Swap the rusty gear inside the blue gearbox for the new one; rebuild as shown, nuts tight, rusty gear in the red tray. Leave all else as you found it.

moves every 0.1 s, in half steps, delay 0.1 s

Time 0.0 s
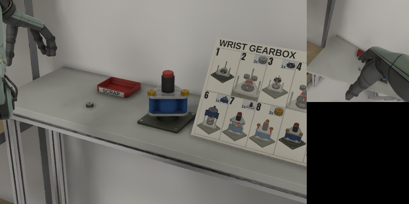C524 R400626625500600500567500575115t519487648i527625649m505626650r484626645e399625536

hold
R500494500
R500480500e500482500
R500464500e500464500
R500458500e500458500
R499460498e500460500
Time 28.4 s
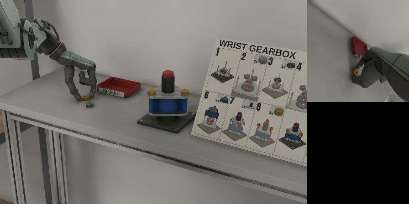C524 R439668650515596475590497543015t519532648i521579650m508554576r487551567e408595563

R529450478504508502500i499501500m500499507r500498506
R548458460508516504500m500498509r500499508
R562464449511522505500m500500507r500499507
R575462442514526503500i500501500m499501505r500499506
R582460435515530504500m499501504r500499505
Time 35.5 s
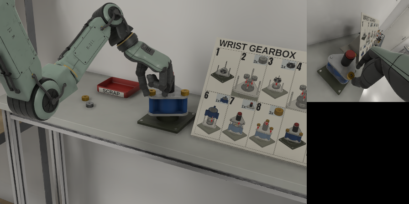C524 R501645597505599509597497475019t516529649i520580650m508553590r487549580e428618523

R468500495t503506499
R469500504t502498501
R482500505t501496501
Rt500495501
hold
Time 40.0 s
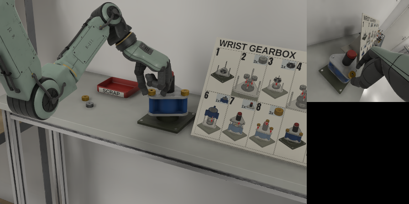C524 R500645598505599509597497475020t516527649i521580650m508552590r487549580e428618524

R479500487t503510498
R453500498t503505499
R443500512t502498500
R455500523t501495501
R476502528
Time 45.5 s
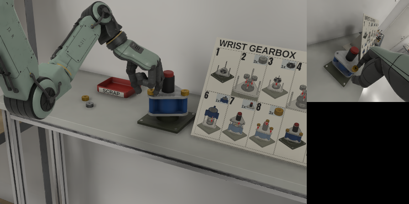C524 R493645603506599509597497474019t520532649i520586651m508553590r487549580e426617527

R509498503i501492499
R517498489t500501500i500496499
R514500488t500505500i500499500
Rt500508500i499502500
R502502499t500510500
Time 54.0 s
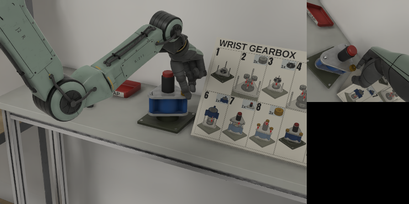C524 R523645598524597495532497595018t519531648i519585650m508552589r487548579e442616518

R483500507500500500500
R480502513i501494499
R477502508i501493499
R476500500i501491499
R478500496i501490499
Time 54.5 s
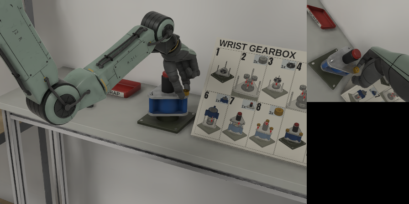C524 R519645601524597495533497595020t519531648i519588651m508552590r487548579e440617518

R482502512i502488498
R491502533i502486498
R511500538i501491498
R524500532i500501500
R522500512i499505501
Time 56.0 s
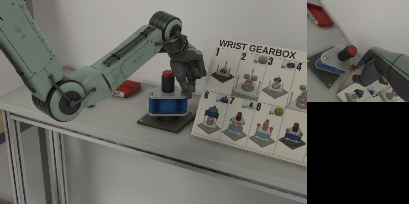C524 R523645599524597495532497595013t519535648i520583651m508552590r487548579e442616518

R482502510
R481502515i501494499
R477502508t500499500i501492498
R476500500i501491498
R478500496i502490498
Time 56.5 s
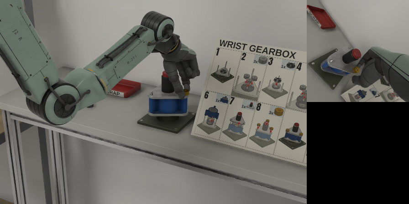C524 R518645601524597495532497595019t519532648i519588651m508552590r487548579e440617518

R482502512i502487498
R491502533i502486497
R510500539i501491498
R524500532i500501500
R524500510i499506502
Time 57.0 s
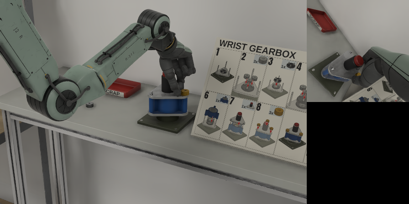C524 R519645608523597494532498595019t520526649i521575648m508552590r487548579e442615522

R517498493t501504500
R519498489t499507499i499504501
R522500493t498507499
R524500500t497507499
R524500503t497509499
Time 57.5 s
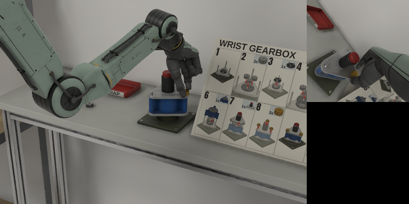C524 R523645606524597494532498595021t521526649i520581650m508552590r487548579e445614523

R518500488t497510498
R508498468t499510498
R488498460t500503499
R472500466t501497501
R475500488t501495501
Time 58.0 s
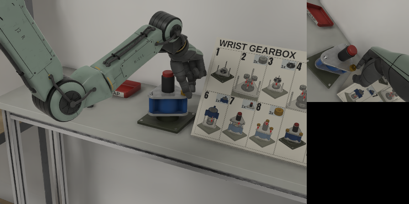C524 R523645599524597495532497595013t518535648i520583650m508552590r487548579e442616518

R482502510
R481502515i501494499
R477502508i501493499
R474502498i501492499
R476500497i501490498
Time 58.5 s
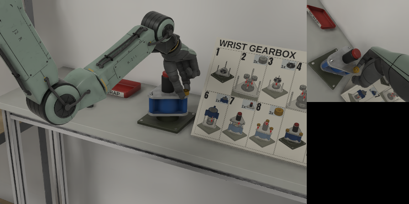C524 R519645601524597495533497595020t519532649i519589651m508552590r487548579e440617518

R482502512i502487498
R491502533i502486498
R510500539i501491498
R525500534i500501500
R525500512i499505501
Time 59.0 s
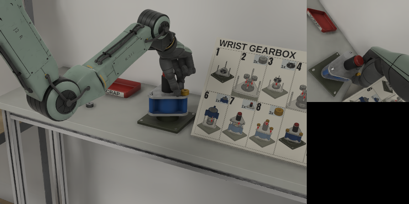C524 R519645608523597494532498595019t520525649i521576649m508552590r487548579e442615522

R517498493i499507502
R518498488t498507499
R522500493t497507499
R524500500t497508499
R524500503t496509499
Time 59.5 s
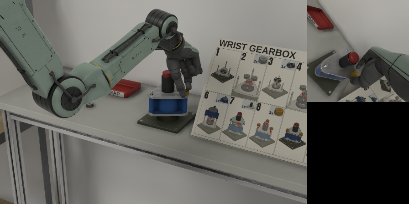C524 R523645606524597494532498595022t521526650i520581650m508552590r487548579e445614523

R517500486t497511498
R509498470t499510498
R503498476t501503499
R500500490t502497501
Rt502495501
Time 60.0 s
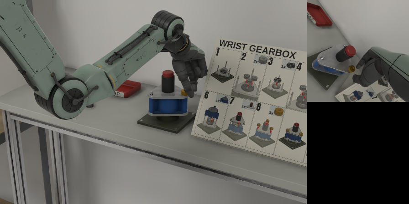C524 R526645601524597495532497595012t519536648i520581650m508552590r487548579e445614521

hold
R497500499
R483500485t500499500
R472500476
R475500488
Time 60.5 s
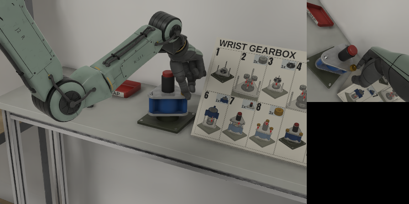C524 R523645598524597495532497595018t520532649i519586651m508552590r487548579e442616518

R483500507
R482502512i501493499
R478500507i501492498
R476500500i502490498
R476500497i502489498
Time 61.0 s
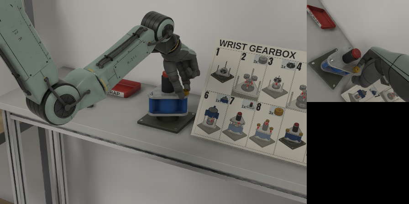C524 R518645601524597495532497595020t520532649i519588651m508552590r487548579e440617518

R482502512i502486498
R492502532i501486497
R511500538i501491498
R524500532i500501500
R523500513i499506502
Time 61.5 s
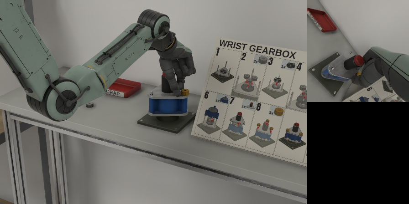C524 R519645608523597494532498595019t520526649i521575648m508552590r487548579e442615522

R517498493
R518498488t498507499i499505501
R523500492t496507499
R524500500t496507499
R524500503t496508498
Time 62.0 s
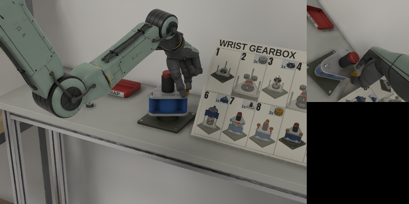C524 R524645606524597494532498595021t519527649i520581650m508552590r487548579e445614523

R515500487t498510498
R505498468
R488498460t501502500
R475500466t501497501
R476500490
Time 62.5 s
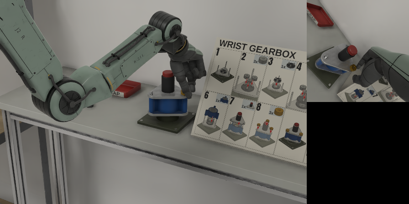C524 R523645598524597495532497595016t519534648i519586651m508552590r487548579e442616518

R484502508t501497501
R480504513t501498500i501494499
R476502507i501493499
R474500498i501491499
R478502496i502489498
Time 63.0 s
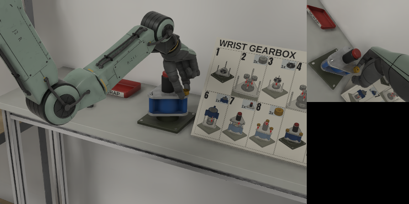C524 R518645601524597495532497595020t519531648i519589651m508552590r487548579e440617518

R483502514i502486498
R491502533i502485497
R510500539i501490498
R524500532i500502500
R524498510i499506501
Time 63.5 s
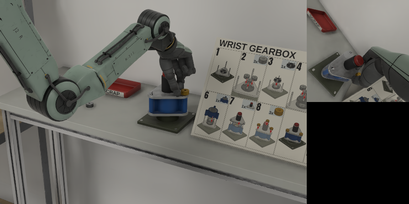C524 R519645608524597494532498595019t520526649i521575649m508552590r487548579e442615522

R517498493i499507502
R519500489t498506499
R522500493t497507499
R524500500
R524500503t497508499
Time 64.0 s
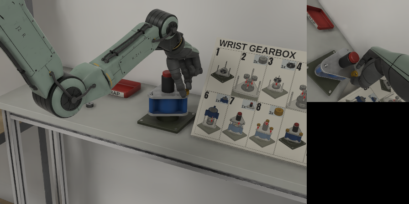C524 R524645606524597494532498595021t520526649i520581650m508552590r487548579e445614523

R515500487t498510499
R505498468t499509499
R488498460t500503500
R475500466t501497500
R476500490
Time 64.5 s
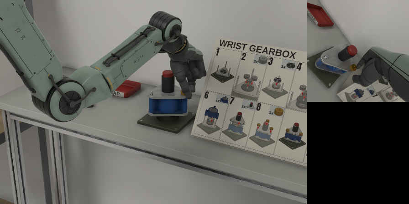C524 R523645598524597495532497595016t519534648i519585651m508552590r487548579e442616518

R481502508t501496500
R480502513i501494499
R477502508i501493498
R476502500i501491498
R476502497i501489498
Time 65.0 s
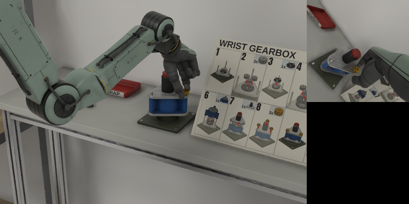C524 R518645601524597495532497595020t519531648i519589651m508552590r487548579e440617518

R482502512i502487498
R490500531i502486498
R509500538i501491498
R525500534i499501500
R525500512i499505501
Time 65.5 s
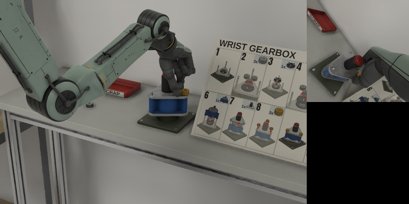C524 R519645608524597494532498595019t520526649i521576649m508552590r487548579e442615522

R517498493t501504500i499507502
R518498488t498507499
R522500493t497507499
R524500500
R524500503t496508499
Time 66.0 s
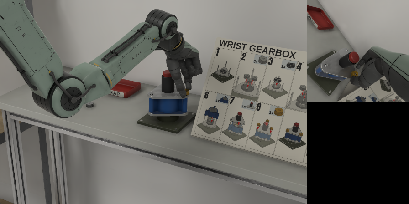C524 R523645605524597494532498595021t520527649i520581650m508552590r487548579e445614523

R518500488t498509499
R509498470t499509499
R502498474t501502500
Rt501497500
hold
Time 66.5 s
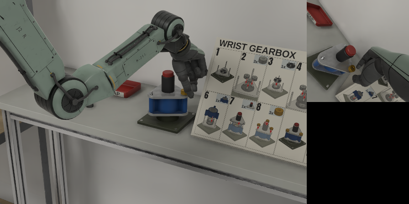C524 R526645601524597495532497595013t519535649i520581650m508552590r487548579e445614520

hold
hold
hold
R484500484
R472500476
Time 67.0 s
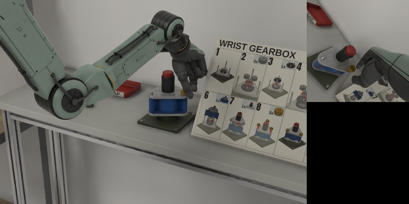C524 R524645599524597495532497595016t519532648i520581650m508552590r487548579e444615519

R475500488
R483500507i500498499
R480502513i501494499
R477500508i501492498
R476500500i501491498
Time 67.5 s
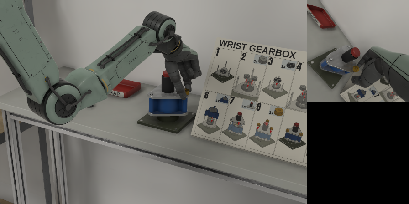C524 R520645601524597495533497594019t519532648i519587651m508552590r487548579e440616518

R478500496i502489498
R483500511i502487498
R492502532i502486498
R510500539
R524500532i499502500
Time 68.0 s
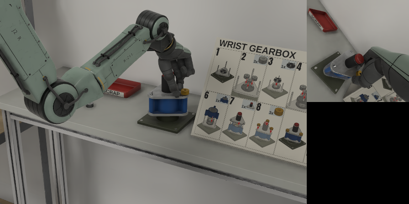C524 R518645607524597494532498595015t519529649i521574649m508552589r487548579e441615521

R524500510i499506501
R517498493
R518500488t498506499i499504501
R523500492t497507499
R524500500t497507499
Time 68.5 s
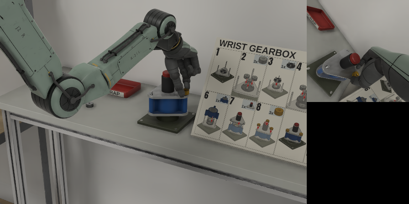C524 R522645606524597494532498595020t522527649i520581650m508552590r487548579e444614522

R524500503t497508499
R515500487t498510498
R506498469
R489498462t500502500
R475500466t501497501
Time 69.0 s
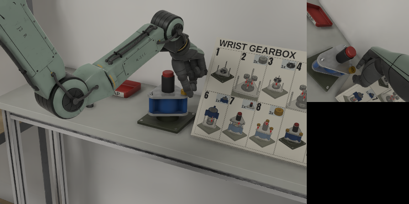C524 R524645599524597495532497595012t518535648i520581650m508552590r487548579e444615519

R475500488t501496501
R483502507
R480502513i501494499
R477502508i501493499
R476502500i501491499
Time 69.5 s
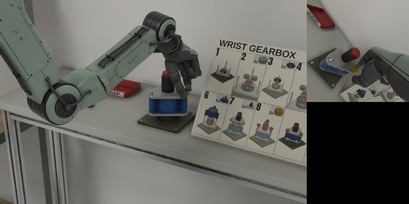C524 R520645601524597495532497595019t519532649i519587651m508552590r487548579e440617518

R478502496i501490498
R486502512i501488498
R495502532i501489498
R511500538i501493499
R524500532i500502501
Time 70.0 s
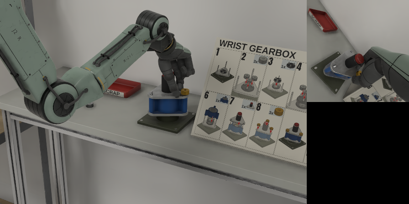C524 R517645606524597494532498595013t519532649i521575649m508552589r487548579e441616521

R522498512i499505501
R517498493i499507501
R519500489t499506499
R522500493t499507499
R523500502
